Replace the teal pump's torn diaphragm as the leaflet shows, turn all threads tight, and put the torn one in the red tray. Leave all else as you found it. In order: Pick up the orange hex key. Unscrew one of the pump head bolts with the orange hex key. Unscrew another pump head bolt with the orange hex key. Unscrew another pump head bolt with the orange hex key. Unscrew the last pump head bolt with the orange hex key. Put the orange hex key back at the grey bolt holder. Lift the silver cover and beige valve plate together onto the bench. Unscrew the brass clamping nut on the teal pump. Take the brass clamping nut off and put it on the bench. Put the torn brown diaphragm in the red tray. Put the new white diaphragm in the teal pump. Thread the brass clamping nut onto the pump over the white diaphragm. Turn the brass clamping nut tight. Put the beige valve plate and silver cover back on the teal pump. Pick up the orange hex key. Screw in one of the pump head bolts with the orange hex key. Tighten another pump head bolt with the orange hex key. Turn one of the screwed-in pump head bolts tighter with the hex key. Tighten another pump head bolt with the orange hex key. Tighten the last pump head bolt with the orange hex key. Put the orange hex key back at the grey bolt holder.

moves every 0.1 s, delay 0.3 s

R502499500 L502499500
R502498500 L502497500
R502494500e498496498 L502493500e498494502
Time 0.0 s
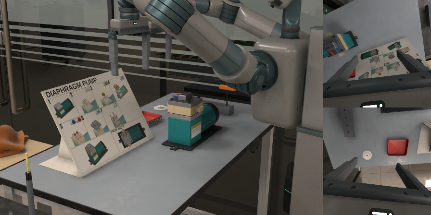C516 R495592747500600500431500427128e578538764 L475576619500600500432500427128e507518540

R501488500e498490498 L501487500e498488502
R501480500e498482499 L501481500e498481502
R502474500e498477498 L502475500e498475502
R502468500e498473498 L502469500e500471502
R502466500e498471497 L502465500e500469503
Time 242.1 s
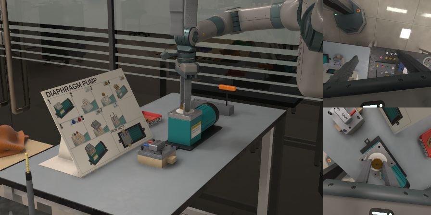C516 R522619656500600500498500600036e577545721 L513523478500600500476500403128e579467426

R501499500500575500500
R501499500500575500500
R501499500499575500500e501507499
R501499500499575501500
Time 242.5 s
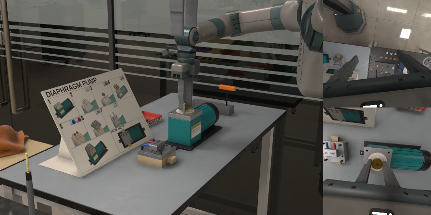C516 R522619656500600500572500570036e577547720 L513523478500600500476500403128e579467426

R501499500500571501500
R502499500500552501500
R502499500500530501500
hold
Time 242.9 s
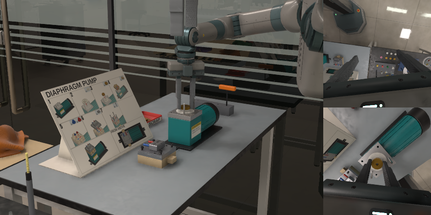C516 R522619656500600500600500495036e578550720 L512523478500600500476500403128e579467426

hold
hold
hold
R502499500500499501510
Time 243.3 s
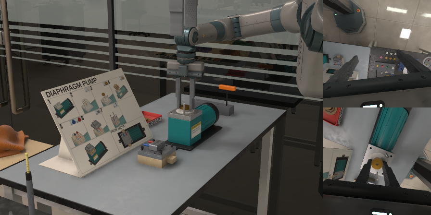C516 R522619656500600500595500469036e578551720 L512523478500600500476500403128e580467426

R502499500500499501508
hold
R501500501500500500500
R500500501500489500500
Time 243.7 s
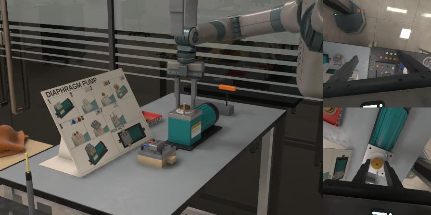C516 R523619656500600500595501469044e578551720 L513523478500600500476500403128e580467426

R500500500500469500500
R501499500500450500500
R501499500500438500500e497491501
R501499500500434500500
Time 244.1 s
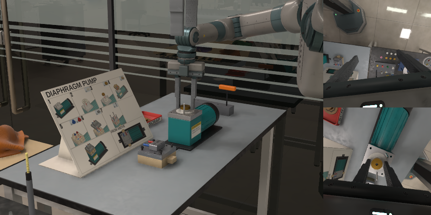C516 R522619656500600500598500480044e578551720 L512523478500600500476500403128e579467426

R501499500500433500500
R501499500500432500500
R501499501500432500500e498491500
R501499501500432500500
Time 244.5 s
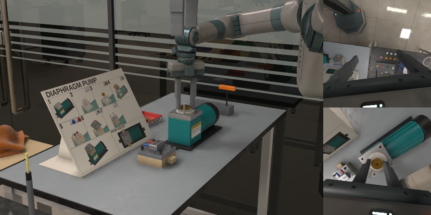C516 R522619656500600500588500547044e577548720 L513523478500600500476500403128e580467426

R502499500500432500500
R501499500500432501500
R501499500500432501500e498493500
R501499500500432500500
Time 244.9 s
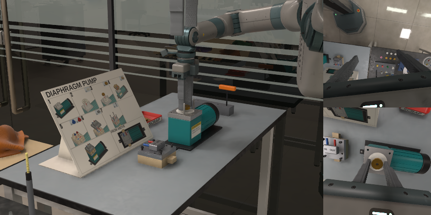C516 R522619656500600500533500594044e577546721 L513523478500600500476500403128e579467426

R501499500500432500500
R501499500500444500500
R501499501500464500500
hold
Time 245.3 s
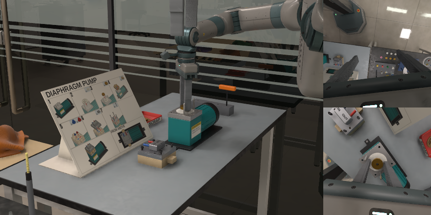C516 R522619656500600500460500591044e577544721 L513523478500600500476500403128e579467426

R501500500500494500500
R501500500
hold
hold
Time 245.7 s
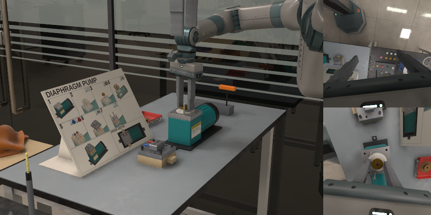C516 R522619656500600500433500574044e576543721 L513523478500600500476500403128e579467426

R501499500500500500460
R501499500500500500460
R501499500500500500460
R502499500
R502499500500504500500e499497500
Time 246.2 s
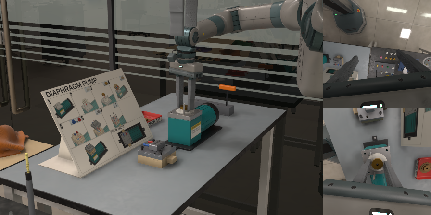C516 R522619656500600500433500574036e576543721 L513523478500600500476500403128e579467426

R502499500500523500500e499498500
R502499500500545500500
R502499500500562500500
R502499500500570500500
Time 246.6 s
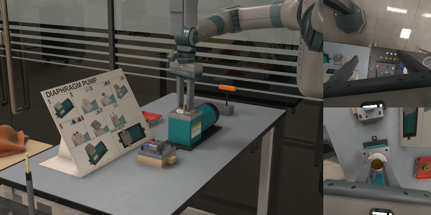C516 R522619656500600500437500578036e576543721 L512523478500600500476500403128e579467426

R502499500500573500500
R502499500500574500500e501508499
R502499500500575501500
R502499500500575501500
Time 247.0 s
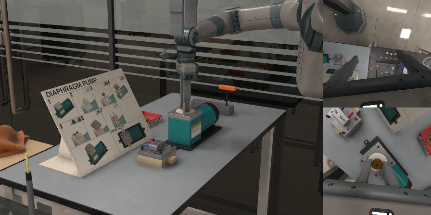C516 R522619656500600500502500600036e577545721 L512523478500600500476500403128e580467426

R502499500499575501500e502508499
R502499500499571500500
R502499499499552500500
R502499499499530500500
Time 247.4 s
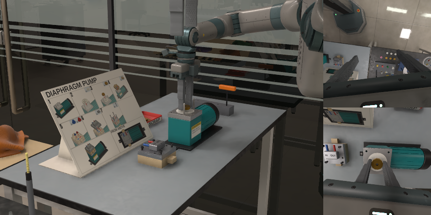C516 R522619656500600501575500567036e577548720 L512523478500600500476500403128e579467426

hold
R502499500500506500500
hold
hold
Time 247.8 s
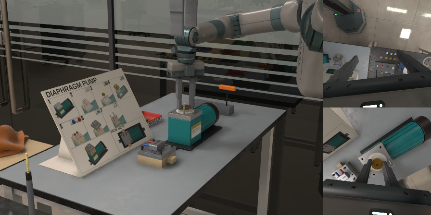C516 R522619656500600500596500529037e578549720 L513523478500600500476500403128e580467426

hold
R502499500500509500500
R502499500500515500500
R501499501500515500500
R501499501
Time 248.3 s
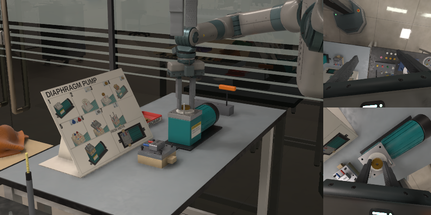C516 R522619656500600500596500528036e578549720 L512523478500600500476500403128e579467426

hold
hold
hold
R502499501500501500510
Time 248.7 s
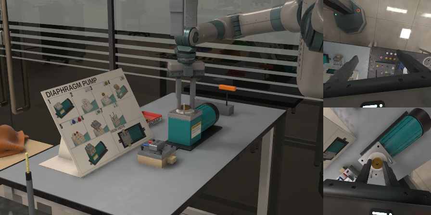C516 R522619656500600500599500516037e578550720 L513523478500600500476500403128e579467426

R502499501500501500507
hold
hold
R500496500
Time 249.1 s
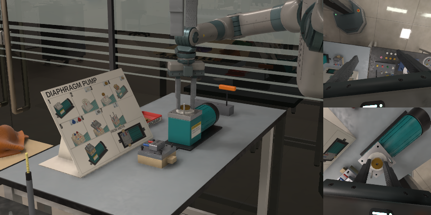C516 R523619656500600500599500515044e578550720 L513523478500600500476500403128e579467426

R500481500
R499465498500499500500
R494460489500493500500
R488465477500486500500e473481488
R480477465500481500500e461489477
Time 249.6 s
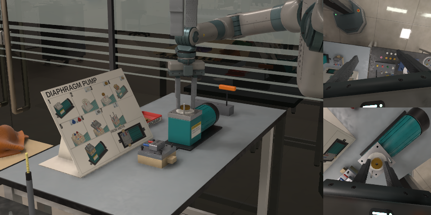C516 R522616656500600500599500515044e577548720 L512523478500600500476500403128e579467426

R475487457500478500500e455494470
R473498454500477500500
R473507453500477500500
R474516455500477500500
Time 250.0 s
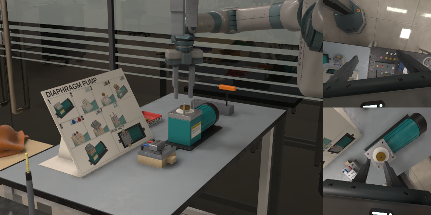C516 R518606649500600500596500529044e567543715 L513523478500600500476500403128e579467426

R475524457500477501500
R477531460500477501500
R478535463500477501500
R480538466500478501500
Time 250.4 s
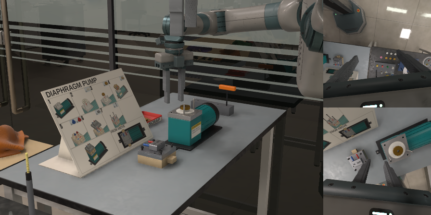C516 R509608634500600501585499552044e554546703 L512523478500600500476500403128e579467426

R480540468499478501500
R482543469499477501500
R483541472499478501500
R489530480500484501500
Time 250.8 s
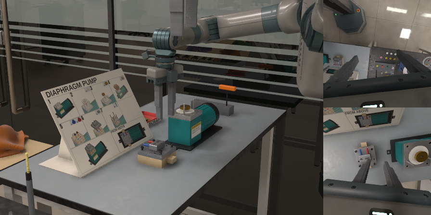C516 R502620622500600501570499572044e546552692 L512523478500600500476500403128e580467426

hold
R499506497
hold
hold
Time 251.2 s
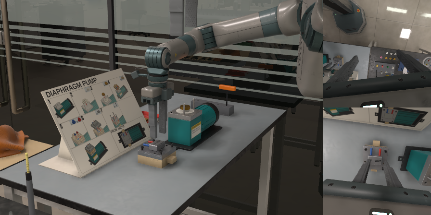C516 R497632613500600500552499585044e542558684 L512523478500600500476500403128e580467426

hold
R501504500500500500540
R501509500500500500540
R501514501500500500540
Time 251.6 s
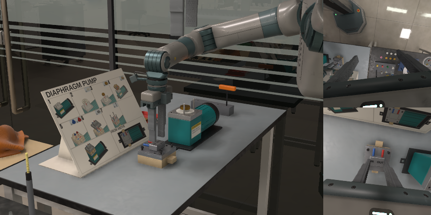C516 R496633613500600501551500586044e543558684 L513523478500600500476500403128e580467426

R501515501500499500532
R501515502
R501516501
R501521501e502509497
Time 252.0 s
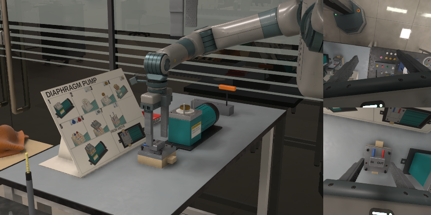C516 R496636613500600501551500586113e543560683 L512523478500600500476500403128e580467426

R501527500e502512495
R501531501e503514494
R501531501e503515494
R500523501
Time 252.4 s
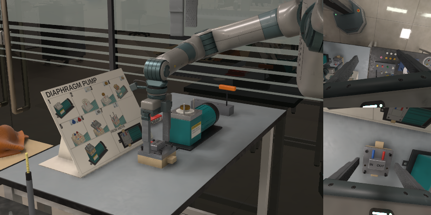C516 R496642613500600501551500586116e544563682 L513523478500600500476500403128e580467426

hold
hold
R501500501
hold
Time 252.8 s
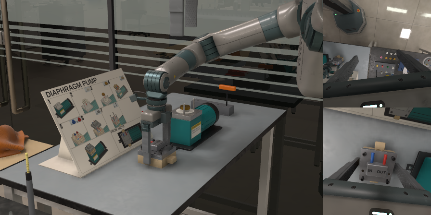C516 R496651613500600501550499586116e544567681 L512523478500600500476500403128e580467426

hold
R501499501500500500460
R501499501500500500460
R501499500500500500460
R501499501500500500490
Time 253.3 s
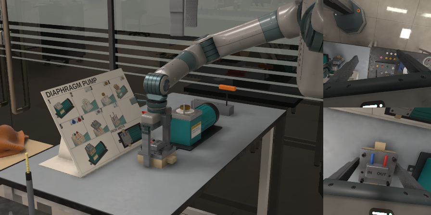C516 R496652613500600501550500586114e544567681 L513523478500600500476500403128e580467426

R501495500500500500490
R501488500499500500490
R502473501
R502452503
R505436506
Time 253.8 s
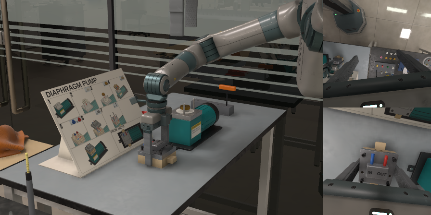C516 R496652613500600501550499586096e544567681 L512523478500600500476500403128e580467426

R508426510
R512426517500500500500
R516430526
R522437534
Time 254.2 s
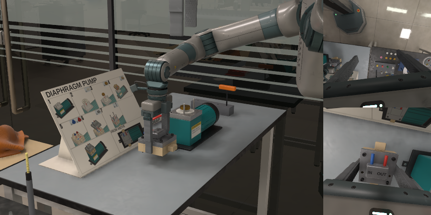C516 R497635614500600500550500586096e544559685 L512523478500600500476500403128e580467426

R527445542
R531453549
R534460554500501500500e538474545
R536467557e544477546
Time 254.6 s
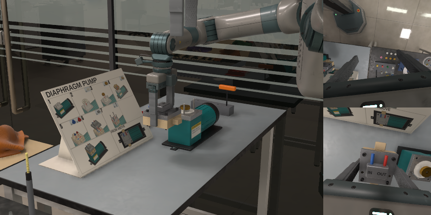C516 R503616623500600500551500586096e548548696 L512523478500600500476500403128e580467426

R537472559e550480546
R537483557e552487542
R534495553e551495536
R527506542e541500526
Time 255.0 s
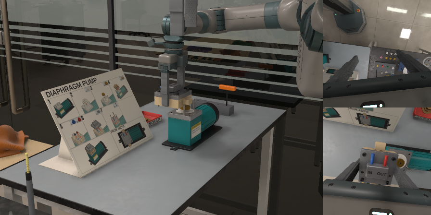C516 R513605641499600500551501586096e562541711 L512523478500600500476500403128e580467426

R517511526e525505514
R508510512e511503506
hold
hold
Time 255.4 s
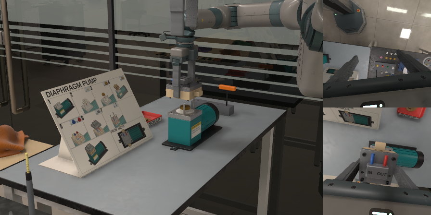C516 R522606655499600500551501586096e576540721 L513523478500600500476500403128e579467426

hold
hold
hold
R502499500
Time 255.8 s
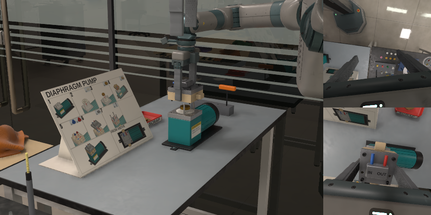C516 R522608656500600500551500586096e577541722 L512523478500600500476500403128e580467426

R501501499
R501507499
R501510499
R501509500
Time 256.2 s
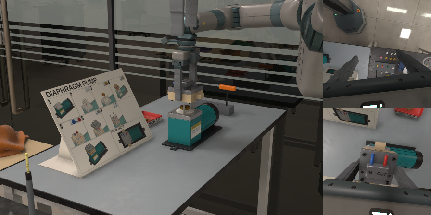C516 R522608656500600500551500586096e577541722 L513523478500600500476500403128e580467426

hold
hold
hold
hold
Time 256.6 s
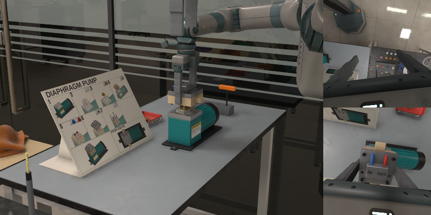C516 R522612656500600500551500586096e577543721 L512523478500600500476500403128e580467426

R502502500
R502508500
R502513500
R501514500
R501514500
R501513500
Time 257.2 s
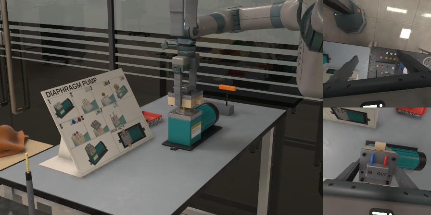C516 R522614656500600500551500586096e577544721 L512523478500600500476500403128e580467426

R501509500
hold
hold
hold
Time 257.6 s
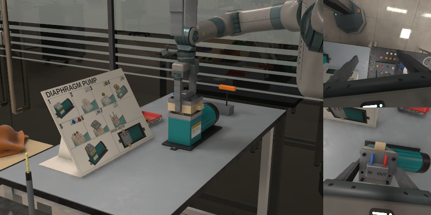C516 R522619656500600500551500586096e578547721 L512523478500600500476500403128e580467426

hold
R502501500500500500514
hold
hold
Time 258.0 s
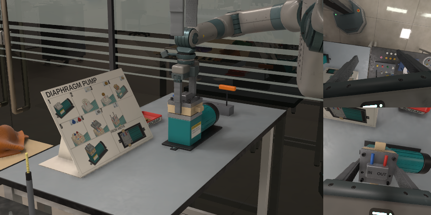C516 R522620656500600500551500586096e577547721 L513523478500600500476500403128e579467426

hold
R501494500
R501483500
R501473500
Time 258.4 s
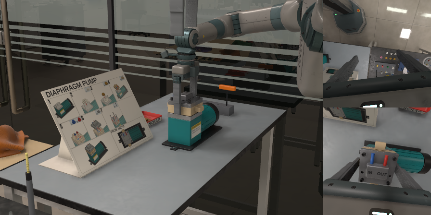C516 R522620656500600500551500586110e577547721 L513523478500600500476500403128e579467426

R501466500
R503460503500496500500
R507452509500488500500e506472507
R512448519500481500500
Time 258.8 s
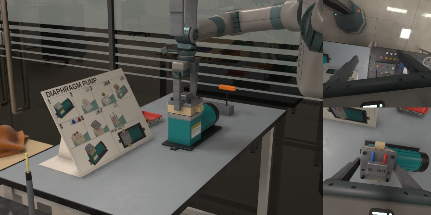C516 R522614656500600500551500586110e577545721 L513523478500600500476500403128e579467426

R519451530500477500500
R526460540500476500500
R531468548500476500500
R533478552500476500500
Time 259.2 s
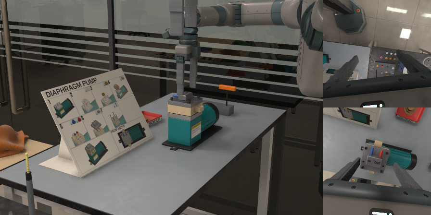C516 R525599661499600500537500593110e581536724 L512523478500600500476500403128e579466426

R534487555500475499500
R535496556500475499500
R535503556500475499500
R535508556501476500500
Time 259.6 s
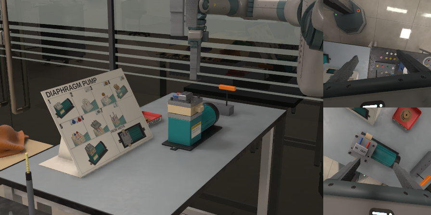C516 R534590676499600500511500599110e599531732 L513523478500600500476500403128e579467426

R534512555501476500500
R534515555501475500500
R534518554501475500500
R533520554501475500500
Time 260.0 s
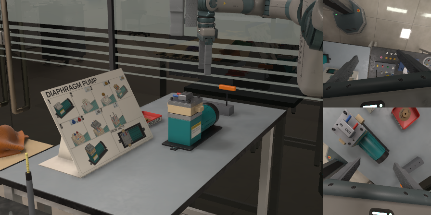C516 R545592694499600500483500599110e619530736 L513523478500600500476500403128e579466426

R533522553500475500500
R533524553500475500500
R533524552501476500500
R533525552501476500500
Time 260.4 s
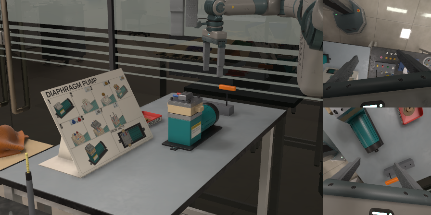C516 R555599711500600500457500590110e637529736 L513523478500600500476500403128e579466426

R533525552501476500500e532496494
R532526552501475500500e528497494
R532526552501475501500
R527521543501479500500
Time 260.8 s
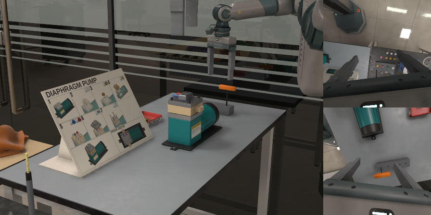C516 R565607728500600500435500576110e649527734 L513523478500600500476500403128e579466426

R519513528
R509505513501494500500
hold
R501499500
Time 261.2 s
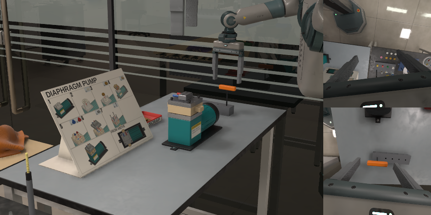C516 R574615743500600500419500558110e656526733 L513523478500600500476500403128e579467426

hold
hold
hold
hold
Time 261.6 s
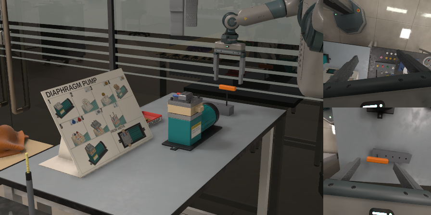C516 R574615744500600500418500557110e656526733 L513523478500600500476500403128e579467426

R500499498
hold
hold
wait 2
R500512499500499500500
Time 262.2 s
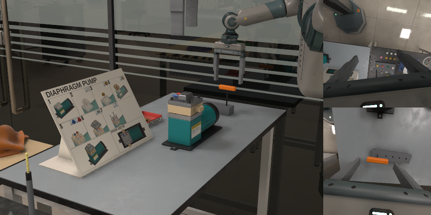C516 R574615744500600501418499557110e656526733 L513523478500600500476500403128e579467426

R499525500500498500500
R499537500500498499500
R500539500
R500528499
R501515499
